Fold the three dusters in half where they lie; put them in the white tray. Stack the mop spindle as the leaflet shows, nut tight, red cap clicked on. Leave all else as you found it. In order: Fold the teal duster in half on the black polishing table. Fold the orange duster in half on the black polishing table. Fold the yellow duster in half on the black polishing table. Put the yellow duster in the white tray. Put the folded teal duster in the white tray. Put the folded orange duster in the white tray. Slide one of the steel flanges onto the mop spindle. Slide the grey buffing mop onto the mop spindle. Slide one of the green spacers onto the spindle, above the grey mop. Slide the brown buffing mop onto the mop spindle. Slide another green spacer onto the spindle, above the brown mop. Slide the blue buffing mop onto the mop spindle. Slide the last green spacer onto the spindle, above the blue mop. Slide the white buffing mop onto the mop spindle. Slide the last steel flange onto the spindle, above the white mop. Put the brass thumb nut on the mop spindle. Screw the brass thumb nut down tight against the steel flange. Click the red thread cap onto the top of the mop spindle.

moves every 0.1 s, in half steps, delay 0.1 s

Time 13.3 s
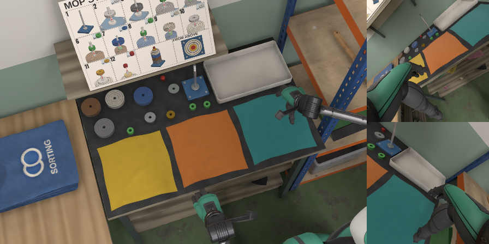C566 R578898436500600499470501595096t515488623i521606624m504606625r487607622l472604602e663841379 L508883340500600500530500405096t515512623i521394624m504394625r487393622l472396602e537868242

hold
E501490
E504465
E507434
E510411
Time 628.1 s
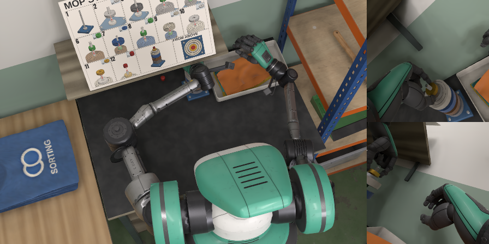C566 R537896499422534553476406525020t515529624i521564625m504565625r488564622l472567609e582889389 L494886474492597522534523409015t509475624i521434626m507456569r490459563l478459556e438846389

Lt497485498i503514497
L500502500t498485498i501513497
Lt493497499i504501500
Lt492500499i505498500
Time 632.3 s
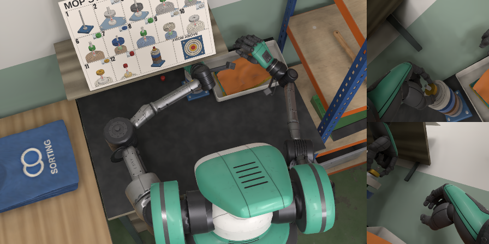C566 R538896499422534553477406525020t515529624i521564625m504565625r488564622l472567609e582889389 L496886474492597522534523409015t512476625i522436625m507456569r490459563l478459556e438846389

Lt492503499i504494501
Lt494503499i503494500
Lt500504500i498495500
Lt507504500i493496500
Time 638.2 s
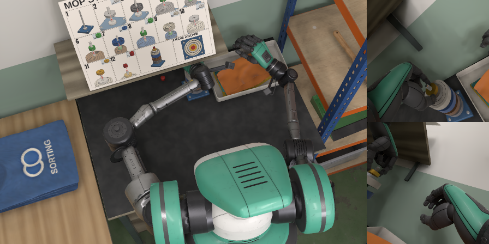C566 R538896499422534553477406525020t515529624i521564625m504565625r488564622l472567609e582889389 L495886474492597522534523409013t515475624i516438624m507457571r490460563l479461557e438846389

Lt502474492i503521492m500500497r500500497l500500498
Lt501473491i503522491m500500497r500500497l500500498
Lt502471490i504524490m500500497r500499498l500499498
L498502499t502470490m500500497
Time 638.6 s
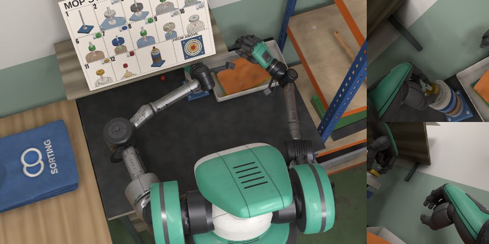C566 R538896499422534553477406525020t515529624i521564625m504565625r488564622l472567609e582889389 L495886474492597522534524409012t516475624i516438624m507456568r490460559l479461554e438846389

L502502501t503469489i502525489m500499498l500499499
Lt503468488m500499498r499499499l500499499
L502502501t504468488i495526488
L492502498499498502500t507468488i504529487r500499499
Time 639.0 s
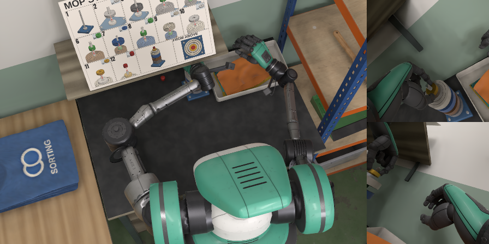C566 R538896499423534554477406525020t515529624i521564625m504565625r488564622l472567609e582889389 L496886474492597522533524409011t510473624i516438625m507456565r490459558l479459552e438846389

L492500498t508468487i505530486r500499499
Lt507467486i504531484
hold
L496500501500500500500t507465485i504533483m500500499r500499499l500499499
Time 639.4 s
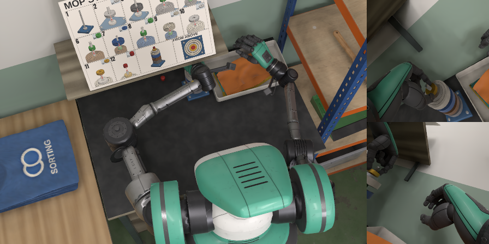C566 R538896499422534553477406525020t515529624i521564625m504565625r488564622l472567609e582889389 L496885474492597523533524409010t512472624i518438625m507455564r490458557l479459552e438846389

hold
hold
L496500501
hold
L498500499
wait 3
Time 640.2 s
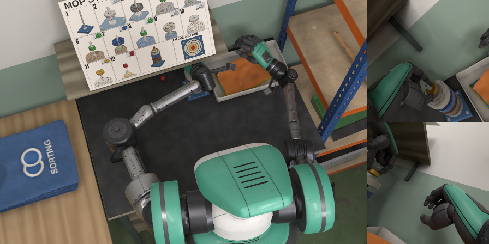C566 R538896499422534553477406525020t515529624i521564625m504565625r488564622l472567609e582889389 L496885474492597524533525409010t512472624i517438625m507455563r490457557l478458551e438846389

L498498501500500500500
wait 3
L498498499
hold
hold
L498498499500500500500
L498498499500504500500
L498498501499506502500
L498498501499506502500
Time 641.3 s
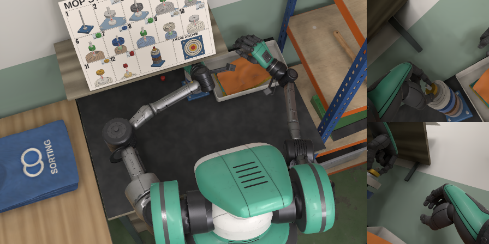C566 R538896499422534553477406525020t515529624i521564625m504565625r488564622l472567609e582889389 L496886474492597524531525408010t512472624i517438625m507455563r490457557l478458551e437846389

L498498501499506502500
L499498502499508502500
L499498502499508502500
L498498501499508502500
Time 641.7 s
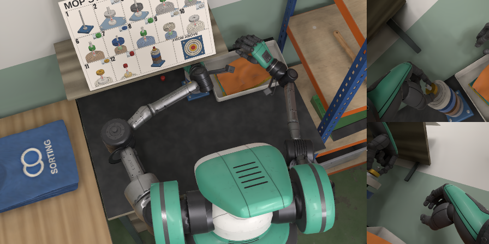C566 R538896499422534553477406525020t515529624i521564625m504565625r488564622l472567609e582889389 L496886474492597524526525407010t513472624i517438625m507455563r490457557l478458551e436846388

L498498501499508502500
L499498502499508502500
L499498502499508502500
L499498502499508502500
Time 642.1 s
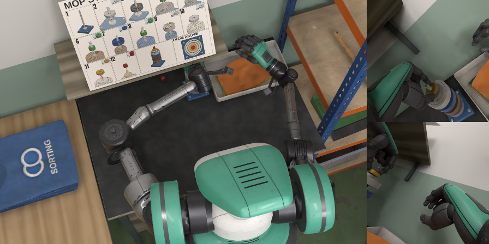C566 R538896499422534553477406525020t515529624i521564625m504565625r488564622l472567609e582889389 L496886474492597524520525405010t514472624i516438625m507456563r490457557l478458551e435846387

L499498502499508502500t503465484m500499499r500500499
L499498502499506502500
hold
L500500500500500500500
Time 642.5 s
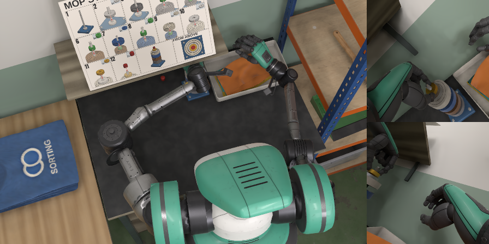C566 R538896499422534553477406525020t515529624i521564625m504565625r488564622l472567609e582889389 L496886474492597524516525405011t515472624i516437625m507455562r490457556l478458551e434846387

Lt502465485i506534482
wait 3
Lt501470488i506532484
Lt500485496i502515495
Lt500501500i500499500
hold
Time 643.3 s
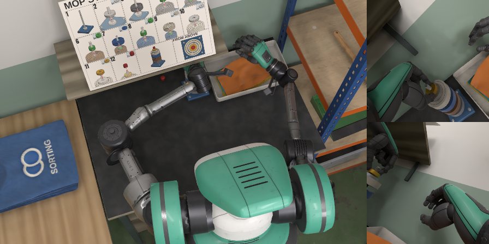C566 R538896499422534553477406525020t515529624i521564625m504565625r488564622l472567609e582889389 L496886474492597524517525405011t514472624i515437625m507455562r490457556l478458551e434846387

Lt500501500i500498500
Lt500501500i500497500
Lt500503499i500495500
Lt501508500i500488500m500501505r500500503l501502502
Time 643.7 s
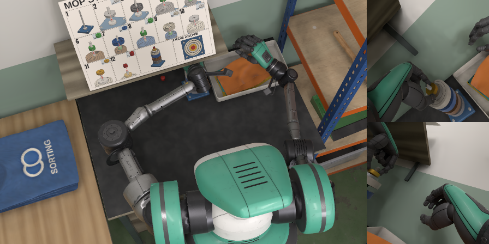C566 R538896499422534553477406525020t515529624i521564625m504565625r488564622l472567609e582889389 L496886474492597524516525405015t514475624i516435625m507455562r490457556l478458551e434846387

Lt501513500i500482500m500501506r500501504l500501503
Lt501509501i500488500m499500506r500502507l500502506
Li499496500m499500506r500501504
Lm500501505r500499503l500500502
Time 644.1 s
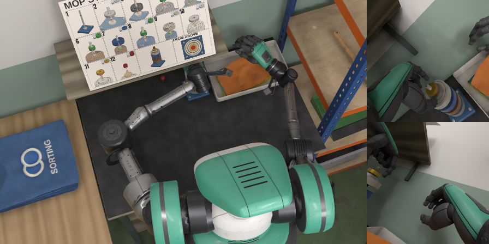C566 R538896499422534553477406525020t515529624i521564625m504565625r488564622l472567609e582889389 L495886474492597524516525405034t515487624i515419625m506455569r490459562l478460556e434846387

Li500501500m500501504r500500502l500500502
hold
Lr500500502
Lr500501502l501500501
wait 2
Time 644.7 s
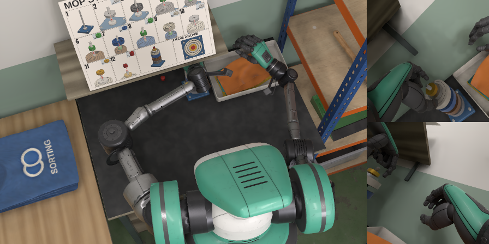C566 R538896499422534553477406525020t515529624i521564625m504565625r488564622l472567609e582889389 L496886474492597524516525405034t515487625i515420625m506456574r490460566l479461559e434846387

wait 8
L500500500500496500500
L500500500501494498500
L500498500501492498500
L500498500501492498500
